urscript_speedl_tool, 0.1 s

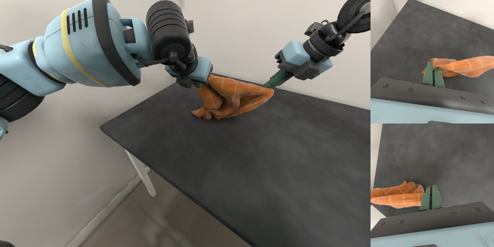R 272 183 375, -26 89 39, 96 27 1, 2. L 42 183 393, 34 70 62, 88 0 -48, 2. Base. Head 6 43. Camera 320, 0 68 73, 100 0 0

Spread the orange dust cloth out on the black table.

speedl(in_tool([0.002, 0.010, -0.011, 0.06, 0.01, 0.04]), a=5) # right
rq_move(255) # right
speedl(in_tool([0.006, 0.005, -0.007, 0.00, 0.00, 0.00]), a=5) # left
rq_move(255) # left
set_base([0.000, 0.000, 0.00])
set_head([0.00, 0.00])
